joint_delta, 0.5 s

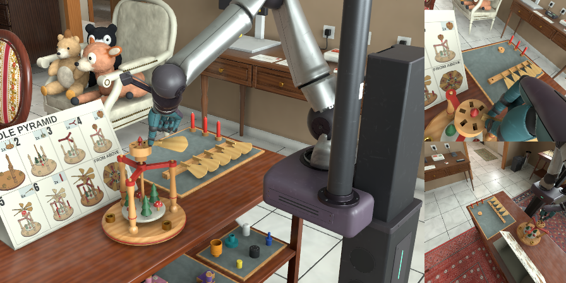R joints -5 31 61 109 111 -80 -26, 444 262 252, 23 18 -96, 56 -83 -1, 0, tips 15 37 124, 17 54 126, 6 45 64, -10 42 58, -21 41 52. Torso joints 674. Base. Camera -508 1060 790, 62 -67 -40, -73 -68 1

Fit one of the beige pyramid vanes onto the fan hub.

R441533468444542420581500t502507498i501492498m500500500r500499500l500500500 B500500500
